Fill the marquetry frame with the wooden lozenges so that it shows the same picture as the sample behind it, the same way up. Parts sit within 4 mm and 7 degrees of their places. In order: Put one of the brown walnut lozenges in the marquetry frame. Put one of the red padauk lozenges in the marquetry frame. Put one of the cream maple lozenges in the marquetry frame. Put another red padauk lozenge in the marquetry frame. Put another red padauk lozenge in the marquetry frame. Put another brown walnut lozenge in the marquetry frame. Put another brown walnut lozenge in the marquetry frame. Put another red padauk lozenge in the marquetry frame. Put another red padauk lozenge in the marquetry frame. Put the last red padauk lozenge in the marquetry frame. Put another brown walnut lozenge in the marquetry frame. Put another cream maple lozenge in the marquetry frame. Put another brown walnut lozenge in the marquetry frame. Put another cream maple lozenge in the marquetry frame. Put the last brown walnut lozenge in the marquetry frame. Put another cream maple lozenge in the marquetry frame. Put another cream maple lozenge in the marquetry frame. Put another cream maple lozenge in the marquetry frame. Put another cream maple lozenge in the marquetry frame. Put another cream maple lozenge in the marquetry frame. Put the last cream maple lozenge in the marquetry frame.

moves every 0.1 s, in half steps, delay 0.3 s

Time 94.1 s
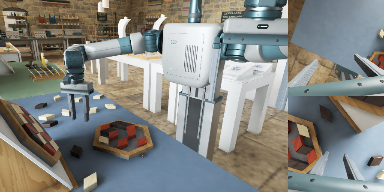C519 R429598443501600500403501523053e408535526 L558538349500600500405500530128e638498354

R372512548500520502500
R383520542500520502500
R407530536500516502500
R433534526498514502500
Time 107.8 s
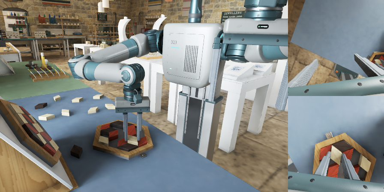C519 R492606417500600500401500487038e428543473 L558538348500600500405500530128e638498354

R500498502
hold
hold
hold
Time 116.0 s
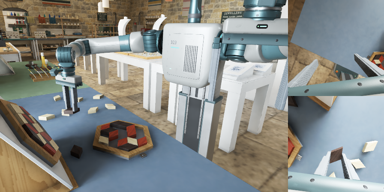C519 R415597466500600500412500548038e408528551 L558538349500600500405500530128e638498354

R620498417500522498500
R620500418500522498500e514518368
R620500418498522498500
R620500418498522500500
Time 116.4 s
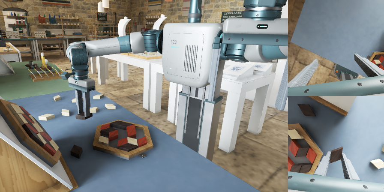C519 R432597454499600500418499558038e407532532 L558538349500600500405500530128e638498354

R620502418498522500500
R614508421500522500500
R603514427500520500500
R586520443500518500500
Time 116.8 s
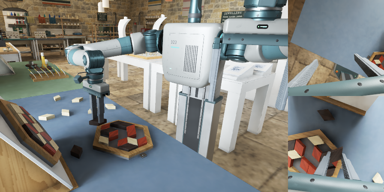C519 R454597438500600500427500569038e410535511 L558538349500600500405500530128e638498354

R564522459498516500500
R539518477
R517508491498506498500
R504502499
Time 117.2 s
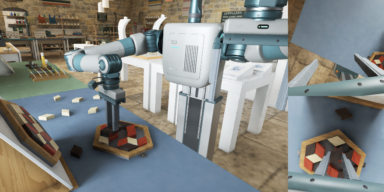C519 R470599427500600501435499576038e418539490 L558538348500600500405500530128e638498354

hold
hold
hold
hold
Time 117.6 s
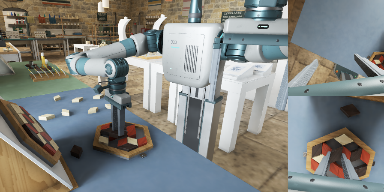C519 R477601423500600500440500580038e420541486 L558538349500600500405500530128e638498354

hold
R497498505
hold
hold
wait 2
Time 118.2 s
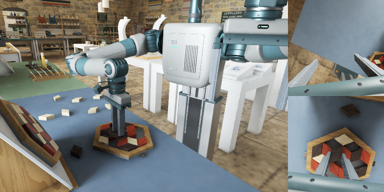C519 R477601423500600500440500580038e420541486 L558538348500600500405500530128e638498354

R501504504
R501510506500498500500
R501518506
R501522504
R498524502
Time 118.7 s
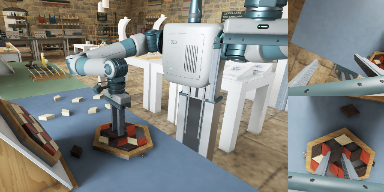C519 R476602423500600500440500580038e420541486 L558538348500600500405500530128e638498354

R498522502
hold
R501506504500500500515
hold
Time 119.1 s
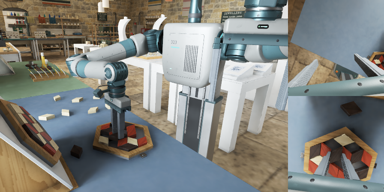C519 R476606423500600500439500579038e420544487 L558538348500600500405500530128e638498354

hold
hold
hold
hold
hold
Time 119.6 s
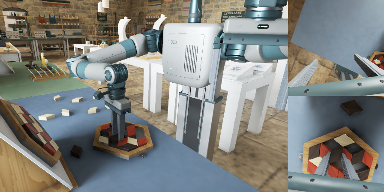C519 R476607423500600500439500579038e421545487 L558538348500600500405500530128e638498354

hold
hold
hold
R497480507
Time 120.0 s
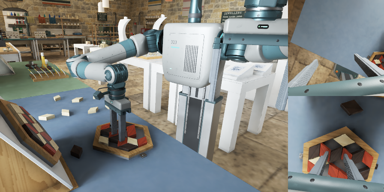C519 R476607423500600500439500579053e421545487 L558538348500600500405500530128e638498354

R493460515e489472506
R475450545498504500500
R456454577500506500500
R441468604500508500500
R435480615500510500500
R431490617500510500500
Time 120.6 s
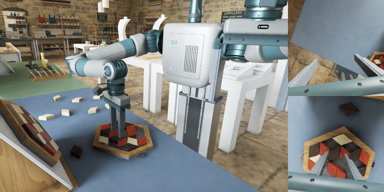C519 R476604424500600500439500579053e419541489 L558538348500600500405500530128e638498354

R433496619502510500500
R433498619502508500500e474480646
R433498619502510500500
R431498619500510500500
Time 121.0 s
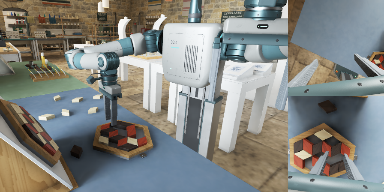C519 R466598440500600499443500582053e411538508 L558538349500600500405500530128e638498354

R431500619500510500500
R431500619500510500500
R431500619502510500500
R433502619502510500500
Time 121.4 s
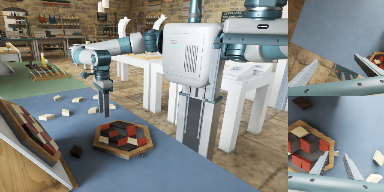C519 R453598461500600500448500586053e408535533 L558538349500600500405500530128e638498354

R433506617502508502500
R436514612500508502500
R441522604500508502500
R455528583500508500500
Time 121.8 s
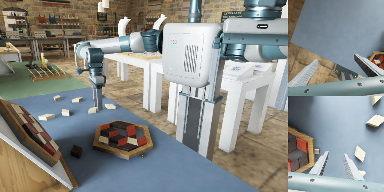C519 R442598481500600500453501588053e411531560 L558538349500600500405500530128e638498354

R467532558500508500500
R481524534
hold
hold
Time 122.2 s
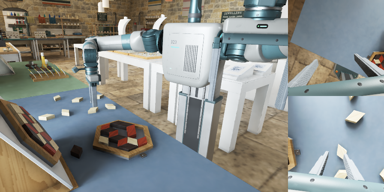C519 R433601496500600500457500590053e418525582 L558538349500600500405500530128e638498354

hold
hold
hold
hold
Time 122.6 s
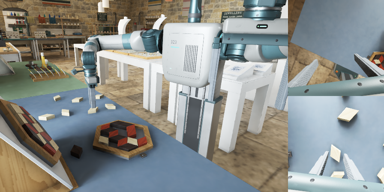C519 R429605502500600500459500591053e421524586 L558538349500600500405500530128e638498354

R504498497
hold
hold
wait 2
R502516502500496500500
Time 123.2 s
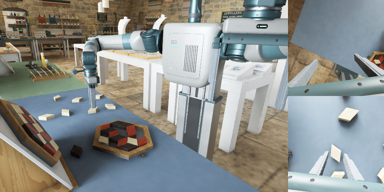C519 R430605502500600500459500591053e420524585 L558538349500600500405500530128e638498354

R504532501500494500500
R504534501500494500500
R502522502
hold
hold
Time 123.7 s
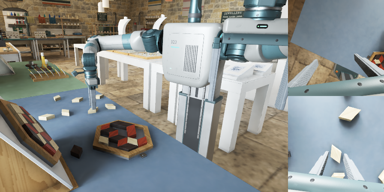C519 R430608502500600500457500590053e420525585 L558538349500600500405500530128e638498354

hold
R502500502500500500482
hold
hold
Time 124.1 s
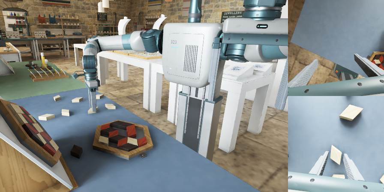C519 R430610502500600500456500590053e420526585 L558538349500600500405500530128e638498354

R502498500
R502494500
R504476499
R507454493500496500500
R518434464500484500500e479492463
R535428431500468500500
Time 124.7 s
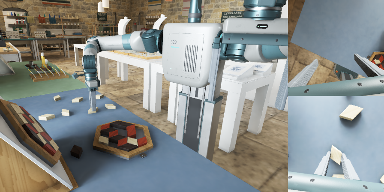C519 R430610502500600500456500590038e420526585 L558538349500600500405500530128e638498354

R549442398502456500500
R559462382502450500500
R563482371500450500500
R565492371500450500500
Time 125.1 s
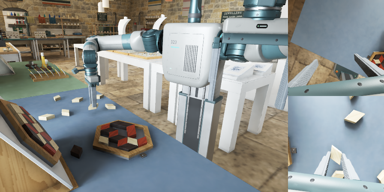C519 R432601497500600499450501587038e418525580 L558538349500600500405500530128e638498354

R567496369498450500500e474528326
R567498371498450500500
R567498369498450500500
R565498369498450500500
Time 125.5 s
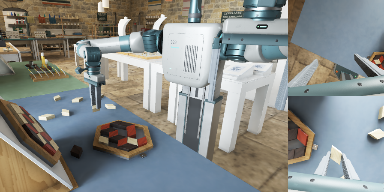C519 R442597477500600501428500569038e409531555 L558538348500600500405500530128e638498354

R565498369498450500500
R565498369498450500500
R565500371498450500500e534502346
R565502371498450500500
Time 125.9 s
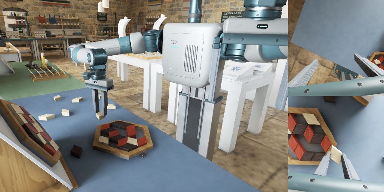C519 R453597455500600501411500546038e408534527 L558538349500600500405500530128e638498354

R562508378498450500500
R558512387498450500500
R545520409498456500500
R533522433498464500500
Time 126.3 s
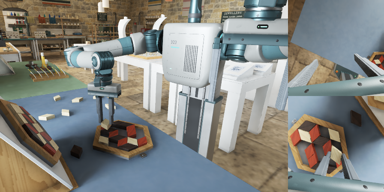C519 R463597433500600501402500518038e413535501 L558538349500600500405500530128e638498354

R520518462498478498500
R509510484498488498500
hold
hold
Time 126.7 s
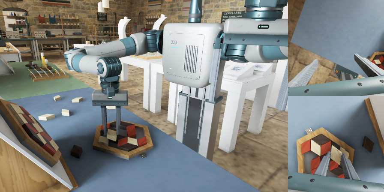C519 R471600416500600501400500493038e420536484 L558538348500600500405500530128e638498354

R500498502
hold
R500500502
R498506502
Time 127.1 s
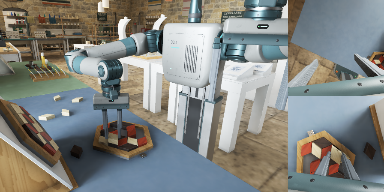C519 R473602414500600500401500487038e421537482 L558538349500600500405500530128e638498354

R499512504
R499520504
R498522502
R498522502
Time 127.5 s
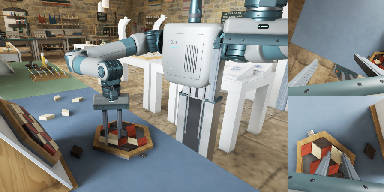C519 R473602414500600500401500487038e421537482 L558538348500600500405500530128e638498354

R500516502
hold
R500504502500500500515
hold
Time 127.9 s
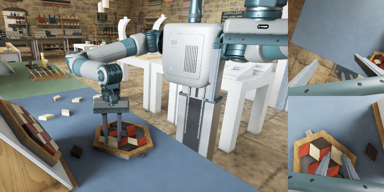C519 R472606414500600500401500487038e422539482 L558538348500600500405500530128e638498354

hold
hold
hold
hold
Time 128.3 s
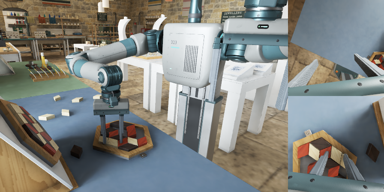C519 R472607414500600500401500487053e422540482 L558538348500600500405500530128e638498354

hold
hold
R499498504
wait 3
R496478503
R486458498
R453448488498504500500
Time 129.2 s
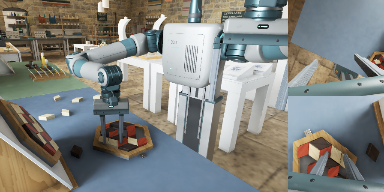C519 R472607414500600500401500487053e422540482 L558538348500600500405500530128e638498354

R417454478500508500500
R387470469500510500500
R376486464500512500500
R378504464500512500500
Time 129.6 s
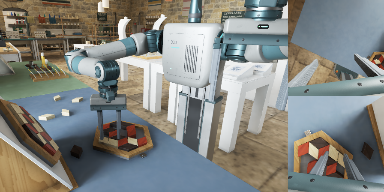C519 R468601413500600500401500488053e421537483 L558538348500600500405500530128e638498354

R389518468498512502500
R413530476498510502500
R438536484498508502500
R466528492
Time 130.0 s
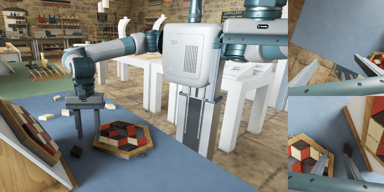C519 R449599406501600501400501495053e419534486 L558538348500600500405500530128e638498354

hold
R496504501
hold
hold
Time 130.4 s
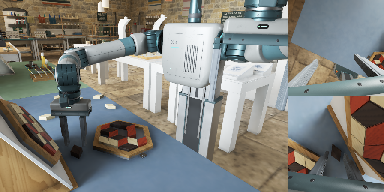C519 R439605403500600501400500499053e419535486 L558538348500600500405500530128e638498354

R501518504
R503534504500498500500
R503534504
R500522502
hold
